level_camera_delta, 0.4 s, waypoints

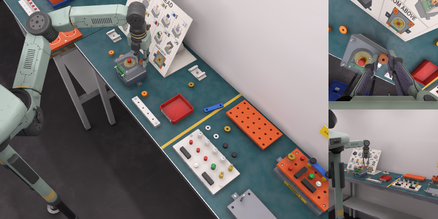R -124 1027 946, 0 100 0, 93 0 -37, 23. Base. Camera 1144, -2 83 56, 100 3 0

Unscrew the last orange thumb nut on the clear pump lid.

R501500501500400500491
